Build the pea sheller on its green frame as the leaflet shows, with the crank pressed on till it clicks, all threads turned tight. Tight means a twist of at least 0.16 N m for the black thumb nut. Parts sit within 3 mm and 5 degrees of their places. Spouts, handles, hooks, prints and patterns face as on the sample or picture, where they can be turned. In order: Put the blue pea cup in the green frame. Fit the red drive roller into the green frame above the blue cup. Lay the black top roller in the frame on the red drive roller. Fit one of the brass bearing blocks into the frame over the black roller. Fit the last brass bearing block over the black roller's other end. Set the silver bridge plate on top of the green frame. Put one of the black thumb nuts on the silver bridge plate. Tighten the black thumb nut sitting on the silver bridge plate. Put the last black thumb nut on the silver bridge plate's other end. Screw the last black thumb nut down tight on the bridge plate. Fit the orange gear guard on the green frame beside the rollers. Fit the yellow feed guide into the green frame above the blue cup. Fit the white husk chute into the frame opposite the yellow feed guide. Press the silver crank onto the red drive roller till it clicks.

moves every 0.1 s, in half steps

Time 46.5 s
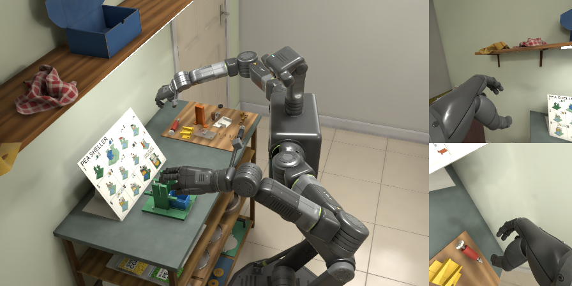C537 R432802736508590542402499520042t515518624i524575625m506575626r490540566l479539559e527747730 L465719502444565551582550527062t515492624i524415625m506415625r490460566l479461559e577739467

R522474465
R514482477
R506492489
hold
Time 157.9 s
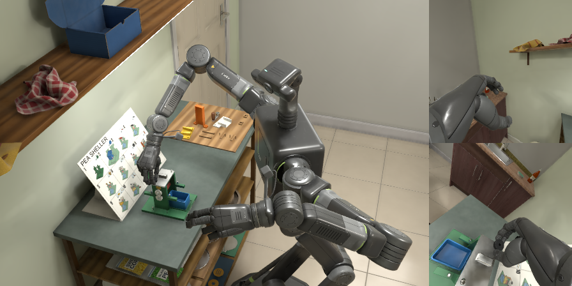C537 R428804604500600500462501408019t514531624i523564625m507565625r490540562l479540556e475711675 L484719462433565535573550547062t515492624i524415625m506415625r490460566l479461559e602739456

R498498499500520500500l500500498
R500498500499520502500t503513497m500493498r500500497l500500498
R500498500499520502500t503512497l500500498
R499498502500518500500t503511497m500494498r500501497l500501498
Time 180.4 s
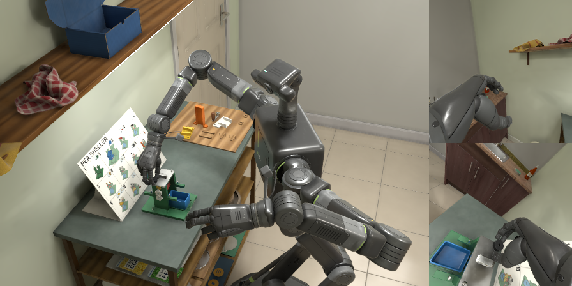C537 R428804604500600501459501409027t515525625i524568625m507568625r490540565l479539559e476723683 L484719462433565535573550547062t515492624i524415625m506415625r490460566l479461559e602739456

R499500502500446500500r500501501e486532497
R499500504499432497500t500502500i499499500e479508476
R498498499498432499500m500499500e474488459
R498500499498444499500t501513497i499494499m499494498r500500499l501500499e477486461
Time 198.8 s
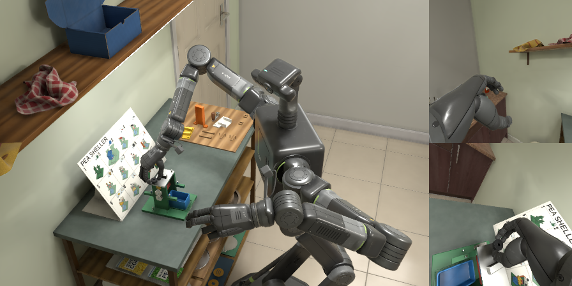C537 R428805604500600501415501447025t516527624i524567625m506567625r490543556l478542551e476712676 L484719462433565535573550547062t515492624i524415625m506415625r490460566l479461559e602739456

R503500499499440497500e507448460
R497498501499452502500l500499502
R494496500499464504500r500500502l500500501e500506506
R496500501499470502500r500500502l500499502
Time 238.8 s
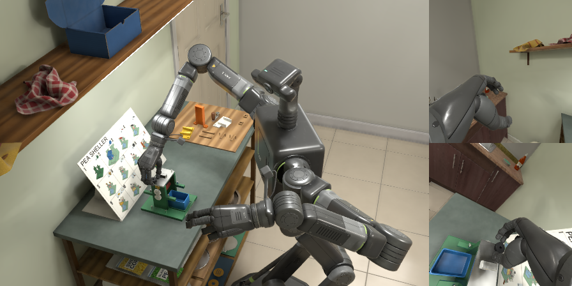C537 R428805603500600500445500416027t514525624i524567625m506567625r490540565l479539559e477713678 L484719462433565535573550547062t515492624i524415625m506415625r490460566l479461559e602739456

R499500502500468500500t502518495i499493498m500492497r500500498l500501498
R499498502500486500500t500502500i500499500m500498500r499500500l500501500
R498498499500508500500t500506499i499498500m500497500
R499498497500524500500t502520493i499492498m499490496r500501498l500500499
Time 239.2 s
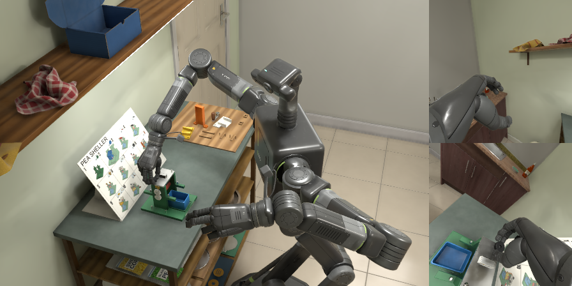C537 R428805604500600500454500411021t515528624i523564625m506565625r490540565l479540559e477719682 L484719462433565535573550547062t515492624i524415625m506415625r490460566l479461559e602739456

R498500499500528500500t504535485i498485495m499483492r500500497l500500497
R498498499499528502500t503530487i499489496m499486493
R496498501499528502500t503527490i499493498m499484494r500500497l501501498e501434441
R496498501500526500500t503531487i499492497m499481492l501501498
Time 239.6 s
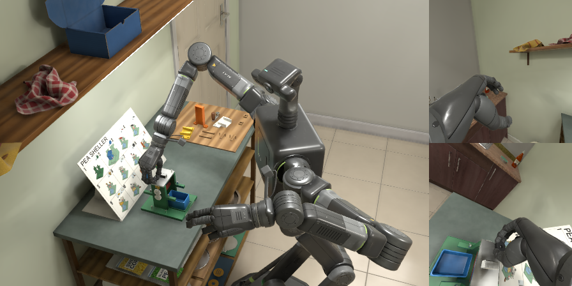C537 R429805603500600500438500422014t515532623i523557623m506565625r490540562l479540556e477707672 L484719462433565535573550547062t515492624i524415625m506415625r490460566l479461559e602739456

R496498501501526498500t505535483i498490496m499478490r500500497l501501498
R495498503500528500500t506536482m499478489r500501497l500500498e499528527
R494498504500528500500t507537482i498490496m499476488l500500498
R494498504500532500500r500501497l500500498
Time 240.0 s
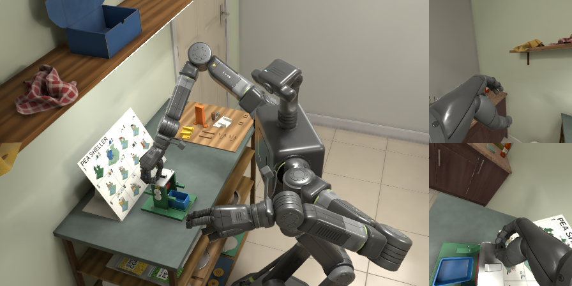C537 R429805603500600500427500432013t512532623i522555622m504565625r490541559l479541554e477709674 L484719462433565535573550547062t515492624i524415625m506415625r490460566l479461559e602739456

R494498504502542501500t508536483l500501498
R495498503500554500500t509534484i499493497m498478490r500501498
R497498503499564502500t511531487i500495499m497479491l500501499
R497498503499568502500t512529488i500497499r500501499
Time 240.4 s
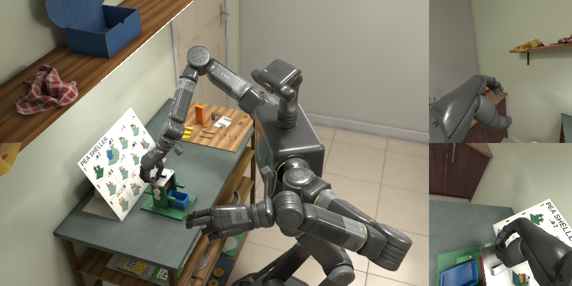C537 R428805603500600500408500461011t508533623i522553622m505566626r490542556l478542551e475714676 L484719462433565535573550547062t515492624i524415625m506415625r490460566l479461559e602739456

R497498503500566500500t514527490i500499500m500480492
R499498504501560498500t516524491i500501500m500481492
R501498504501550498500t518522493i500503501m500482493
R501498503500538500500t519519494i500503501m499483493r499501500
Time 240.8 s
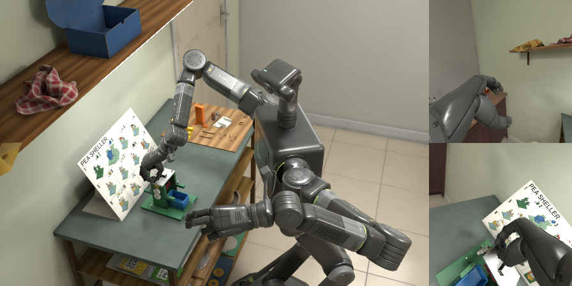C537 R428805603500600500400500499011t506534623i522553622m507567626r490542556l478542551e471714669 L483719462433565535573550547062t515492624i524415625m506415625r490460566l479461559e602739456

R501498503500522500500t519517495i500504501
R501500503t518515495i501504501m498483493
Rt518514496
R501500503501504498500t519516495i500502501m497481492
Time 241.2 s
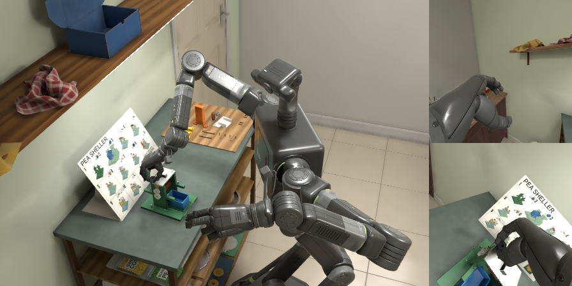C537 R428805603499600500400499508012t506534623i523554623m509568627r490543556l478542551e470714667 L483719462433565535573550547062t515492624i524415625m506415625r490460566l479461559e602739456

Rt520520493i499500500m496477489
hold
Rt520521492m498479490
Rt521524490m499478490
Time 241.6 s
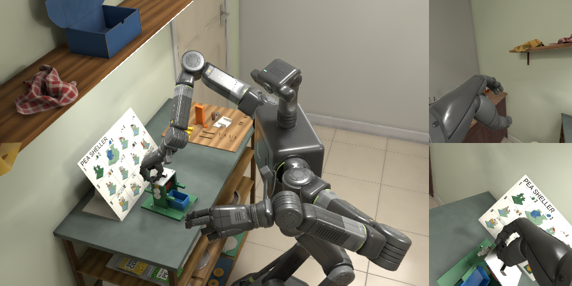C537 R428805603499600500400499508012t506534623i522553622m506567626r490543556l478542551e469714667 L483719462433565535573550547062t515492624i524415625m506415625r490460566l479461559e602739456

Rt512512497m499488496
Rt499500500m499500500
Rt500499500i500501500m500501500
Rt501498500i500502500m499501500
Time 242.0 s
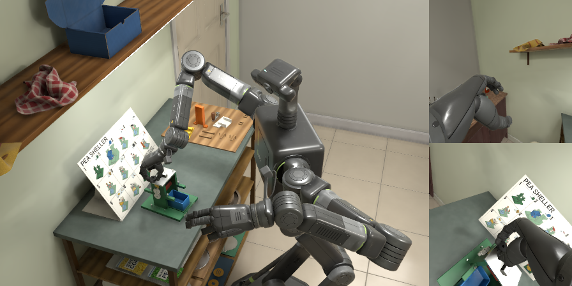C537 R428805603500600500400500508013t505533623i522554623m506569626r490543556l478542551e469714666 L483719462433565535573550547062t515492624i524415625m506415625r490460566l479461559e602739456

Rt502498500i500503500m499501499
Rt501497500i500503500m499502499
Rt503491501i501510502m500506499r500498503l501498502
Rt506492501i501512502r500499503l500499503
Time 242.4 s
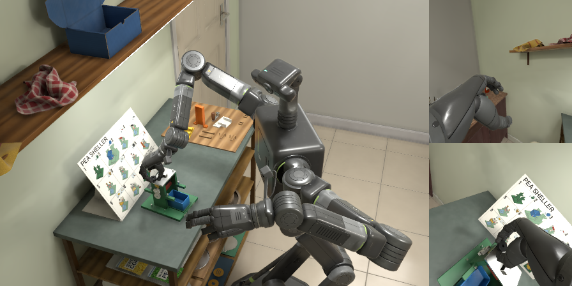C537 R428805603500600500400500509022t507529623i522558623m505573626r490543557l478542552e469714666 L484719462433565535573550547062t515492624i524415625m506415625r490460566l479461559e602739456

Rt506494501i502514503m501502500r500498506l501498505
Rt505498501i501507502m501497500r500500504l500499504
Ri501502501m500495500
Rt502500500r500500502l500500502
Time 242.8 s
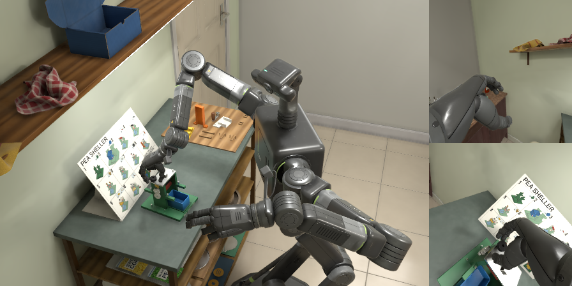C537 R428805603500600500400500509034t514523625i524571626m506573626r490541562l478540557e469714666 L484719462433565535573550547062t515492624i524415625m506415625r490460566l479461559e602739456

Rr500500502
Rr500500502l501500502
Rr500500502
hold
Rr500499501
R499496502
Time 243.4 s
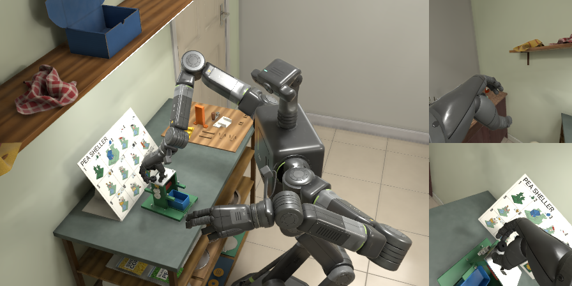C537 R428805603500600500400500509033t515523624i524570626m506571626r490541565l479540559e469714666 L484719462433565535573550547062t515492624i524415625m506415625r490460566l479461559e602739456

R499488502r500499501
R499474504t500497500i500503499m501502499
R503454509t500496500i500504499m501504499
R508436522i500504500m500503500
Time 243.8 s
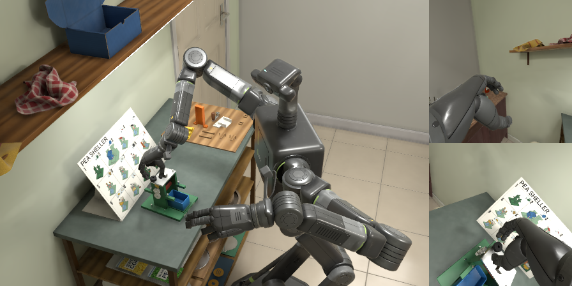C537 R428800604500600500400500509037t514521624i524572625m507573625r490540566l479540559e471711668 L483719462433565535573550547062t515492624i524415625m506415625r490460566l479461559e602739456

R521436549l500499501e550478559
R535446579500502500500e565492587
R544462601500504500500
R544470608500506500500
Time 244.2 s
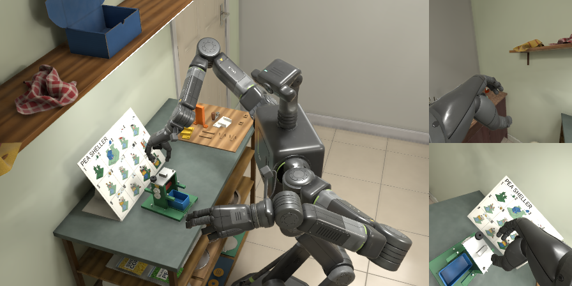C537 R435789620499600500401499511041t514519624i524575625m506575625r490540566l478539560e484709683 L484719462433565535573550547062t515492624i524415625m506415625r490460566l479461559e602739456

R543480610501506498500
R541484609501506498500
R541488611501506498500
R538490612e614632593
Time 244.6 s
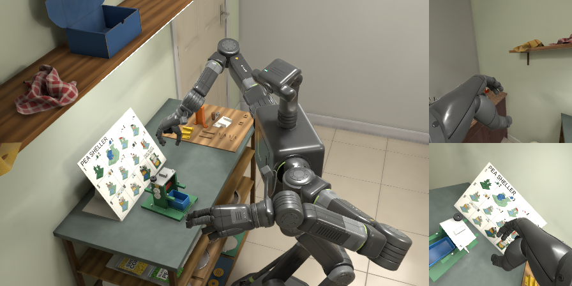C537 R444785641500600500401500515041t514519624i524575625m506575625r490540566l478539560e504720704 L484719462433565535573550547062t515492624i524415625m506415625r490460566l479461559e602739456

R537496610502504501500
R534500604503504499500
R533500604503506499500e585698512
R533500610501506498500e586672489
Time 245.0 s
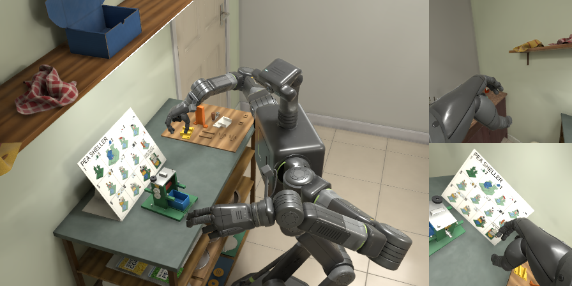C537 R452785661499600499402499517041t514519624i524575625m506575625r490540566l478539560e524757714 L484719462433565535573550547062t515492624i524415625m506415625r490460566l479461559e602739456

R533504616503506499500e586636476
R532504618503506499500e577604471
R532506618503506499500
R531508620503506499500
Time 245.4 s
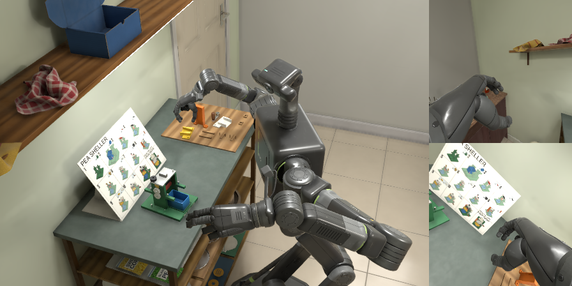C537 R459786684499600499402500521041t514519624i524575625m506575625r490540566l478539560e539780708 L484719462433565535573550547062t515492624i524415625m506415625r490460566l479461559e601739456

R527512619503506499500
R526512618501506498500
R524514616501506498500
R522516615503506499500
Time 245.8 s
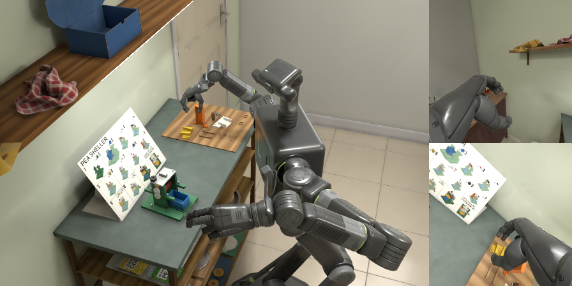C537 R464789707500600499403500524041t514519624i524575625m506575625r490540566l478539560e547788703 L484719462433565535573550547062t515492624i524415625m506415625r490460566l479461559e601739456

R520520616503506499500e526506492
R517522613502506501500
R517526613500506500500
R513530612502506501500
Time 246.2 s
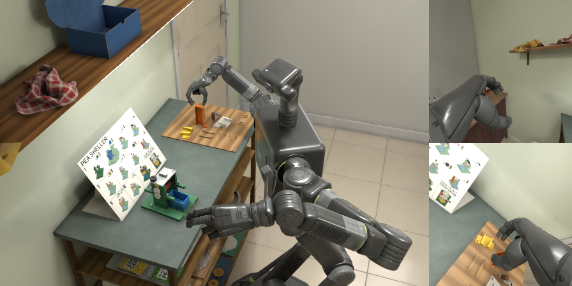C537 R468794729500600499404500528041t514519624i524575625m506575625r490540566l478539560e550789702 L484719462433565535573550547062t515492624i524415625m506415625r490460566l479461559e601739456

R510534613502506501500
R507538612502506501500
R503544609501506498500
R499550603503508499500
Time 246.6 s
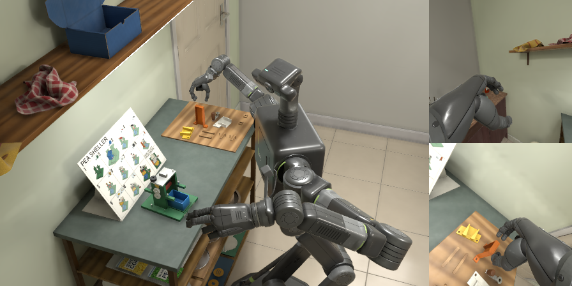C537 R470802751500600499405501531041t514519624i524575625m506575625r490540566l478539560e549788704 L484719462433565535573550547062t515492624i524415625m506415625r490460566l479461559e601739456

R497560598502508501500
R493570590502508501500
R491578577502506501500
R490584562
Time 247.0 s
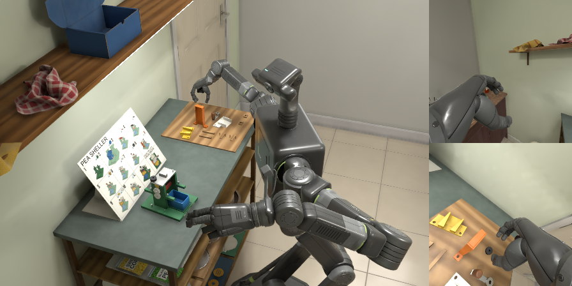C537 R470816768500600499407500536041t514519624i524575625m506575625r490540566l478539560e543785706 L484719462433565535573550547062t515492624i524415625m506415625r490460566l479461559e601739456

R490576541502502501500
R490562522
R493544508
R496532501
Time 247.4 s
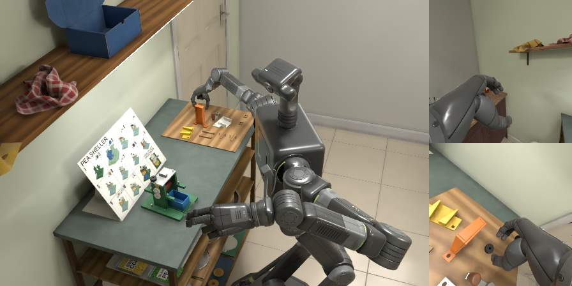C537 R469828773500600499407500536041t514519624i524575625m506575625r490540566l478539560e538786705 L484719463433565535573550547062t515492624i524415625m506415625r490460566l479461559e601739456

R496516499
hold
hold
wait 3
R499496496
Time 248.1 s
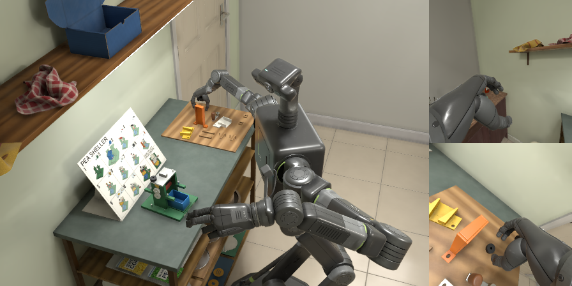C537 R469830773500600500407500536041t514519624i524575625m506575625r490540566l478539560e538787705 L484719462433565535573550547062t515492624i524415625m506415625r490460566l479461559e601739456

R497496495e510498501
hold
hold
hold
hold
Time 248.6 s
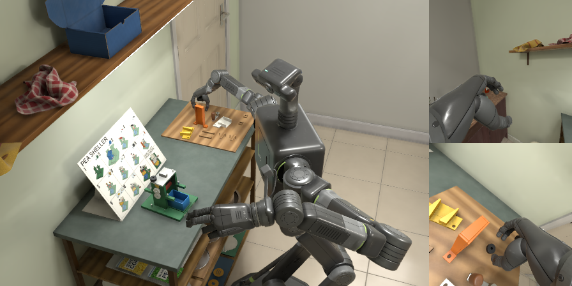C537 R469830772500600500407500536041t514519624i524575625m506575625r490540566l478539560e539787705 L484719462433565535573550547062t515492624i524415625m506415625r490460566l479461559e601739456

R498508499
R498518499500502500500
R499528497
R499532497
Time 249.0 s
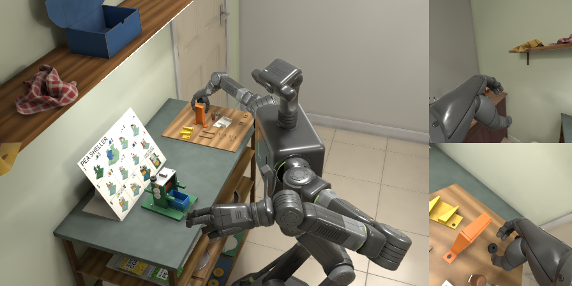C537 R469834772500600500407500537041t514519624i524575625m506575625r490540566l478539560e538788705 L484719462433565535573550547062t515492624i524415625m506415625r490460566l479461559e601739456

R500532500
R498526499t501503500i500497500m500497500
R498518499t501504500i500498500m500498500r500500499l501500499
R499514497t500502500i500498500m500498500r500501500l501500500
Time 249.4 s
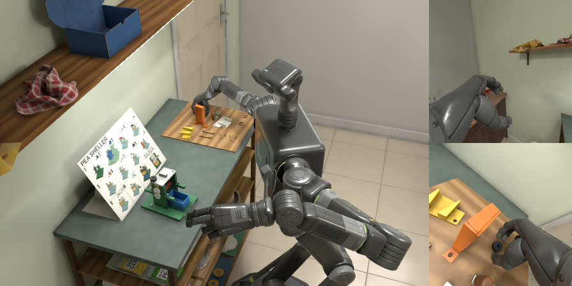C537 R469839773500600500407500537036t515522624i524573625m506572625r490540566l479539560e537789704 L484719462433565535573550547062t515492624i524415625m506415625r490460566l479461559e601739456

Rt500503500i500498500m500498500
Rt500499500i500499500m500499500
Rt500499500
Rt500504500i500495500m500495500
Rt500504500
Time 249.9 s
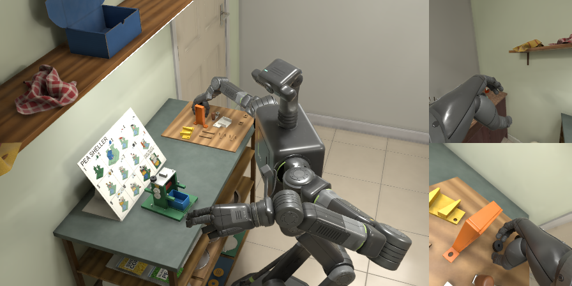C537 R469839773500600500407500537033t515523624i524570626m506570625r490541566l479539560e537789704 L484719462433565535573550547062t515492624i524415625m506415625r490460566l479461559e601739456

Rt500504500i500494500m500495500
Rt500504500i500494500m500495500
Ri500494500m500495500
Rt500504500i500494500m500495500
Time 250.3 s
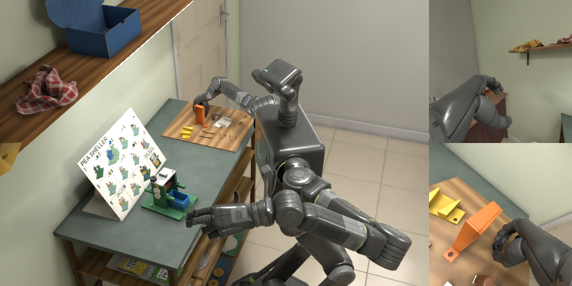C537 R469839772500600500407500537020t515527624i524562626m506563626r490541566l479539560e537789704 L484719462433565535573550547062t515492624i524415625m506415625r490460566l479461559e601739456

Rt500501500i500499500m500499500
Rt500505499i499498499m500498499r500500499l500500499
Rt501510497i499496498m500497498r500500497l500500498
Rt501512497i499494498m500495498l501500497
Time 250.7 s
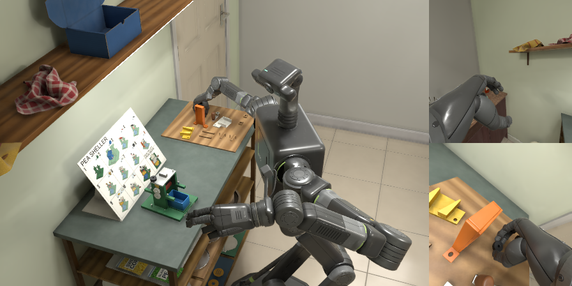C537 R469839772500600500407500537019t515528624i524562625m506562625r490541565l479539559e537789704 L484719462433565535573550547062t515492624i524415625m506415625r490460566l479461559e601739456

Rm500495498r500500497
Rt501511497i499494498m500494498r500500497l501501497
Rr500500497
Rr500500497l500500498
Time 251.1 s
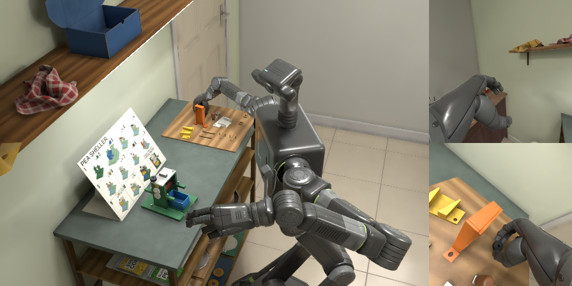C537 R469839773500600500407500537018t515529624i524561625m506562625r490540561l479540555e537789704 L484719462433565535573550547062t515492624i524415625m506415625r490460566l479461559e601739456

Rr500500497l500500498
R498496499
R498486499r500501497l500501498
R498470499
